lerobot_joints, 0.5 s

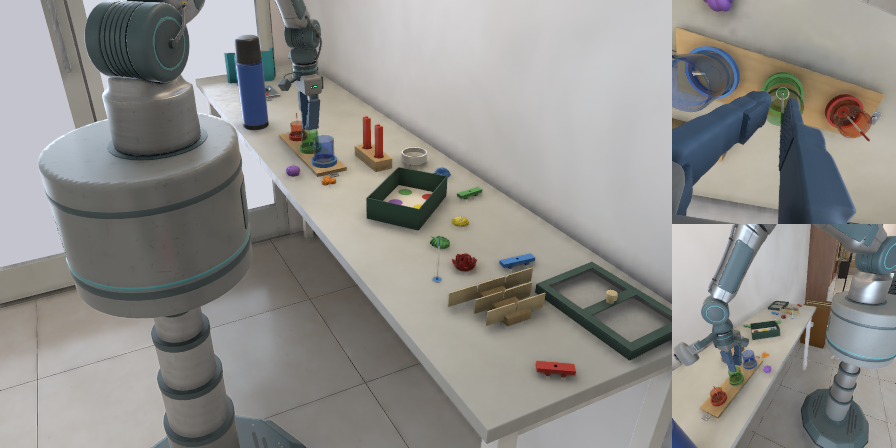R joints -50 61 84 0 35 44, 436 477 85, 0 0 -100, -10 100 0, 16. Torso joints 377. Base. Camera 35 -1042 685, 25 82 -51, 95 -32 -4
{"j1.pos": -49.6, "j2.pos": 61.3, "j3.pos": 83.6, "j4.pos": -0.1, "j5.pos": 34.9, "j6.pos": 44.1, "grip.pos": 18, "t1.pos": 377.2, "forward.pos": 0.0, "left.pos": 0.0, "turn_left.pos": 0.0}

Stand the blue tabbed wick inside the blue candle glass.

{"j1.pos": -49.7, "j2.pos": 60.1, "j3.pos": 83.7, "j4.pos": -0.1, "j5.pos": 36.0, "j6.pos": 44.2, "grip.pos": 22, "t1.pos": 377.2, "forward.pos": 0.0, "left.pos": -0.1, "turn_left.pos": 0.0}
